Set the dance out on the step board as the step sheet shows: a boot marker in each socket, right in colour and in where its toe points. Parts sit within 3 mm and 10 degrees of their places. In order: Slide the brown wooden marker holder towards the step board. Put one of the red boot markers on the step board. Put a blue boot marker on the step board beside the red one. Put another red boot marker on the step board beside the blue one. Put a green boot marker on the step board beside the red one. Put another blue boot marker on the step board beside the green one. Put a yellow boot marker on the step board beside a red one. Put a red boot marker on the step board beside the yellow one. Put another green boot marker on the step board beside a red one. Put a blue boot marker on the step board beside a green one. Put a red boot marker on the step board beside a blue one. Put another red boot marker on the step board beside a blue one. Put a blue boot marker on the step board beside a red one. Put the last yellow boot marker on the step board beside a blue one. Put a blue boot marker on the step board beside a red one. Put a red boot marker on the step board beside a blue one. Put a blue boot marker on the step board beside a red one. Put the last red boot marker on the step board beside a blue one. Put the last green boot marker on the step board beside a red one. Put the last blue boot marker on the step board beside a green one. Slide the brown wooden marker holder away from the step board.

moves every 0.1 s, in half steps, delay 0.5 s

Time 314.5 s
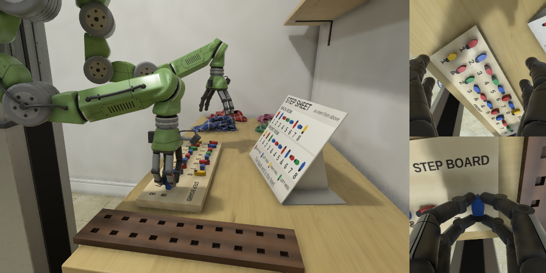C516 R473581414500600500482500402005t519490646i518511646m482511646r482490646e398526400 L513550529500600500573499432126t518574647i518426647m482426647r482574647e442512511

R499498498
R501500497
R499506498
R497510499
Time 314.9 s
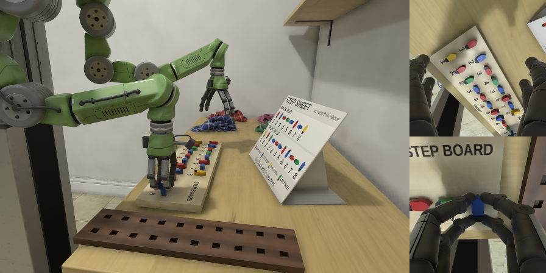C516 R472583414500600500484500401005t519490646i518511646m482511646r482490646e396526400 L513550529500600500573500432126t518574647i518426647m482426647r482574647e442512511

R497510499
R497510499
R497510499
R500510500
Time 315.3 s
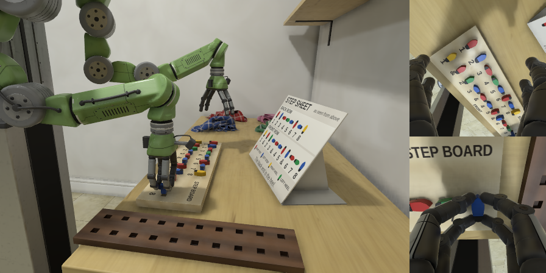C516 R472583414500600500484500401005t519490646i518511646m482511646r482490646e396526400 L513550529500600500573499432126t518574647i518426647m482426647r482574647e442512511

R500510500
R500506500
hold
hold
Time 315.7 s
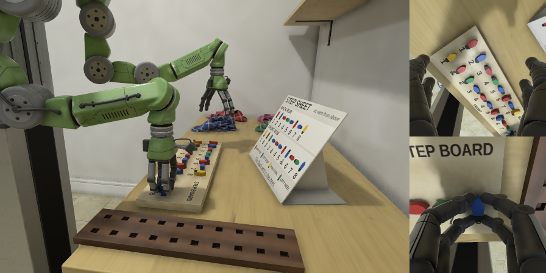C516 R472585413500600500484500401005t519490646i518511646m482511646r482490646e396527400 L513550529500600500573499432126t518574647i518426647m482426647r482574647e442512511

Rt500506498i500491496m500491496r500510496
R499498498t500501500i500499500m500499500r500501500
Rt500499500i500501500m500501500r500499500
Rt500499500i500501500m500501500r500499500
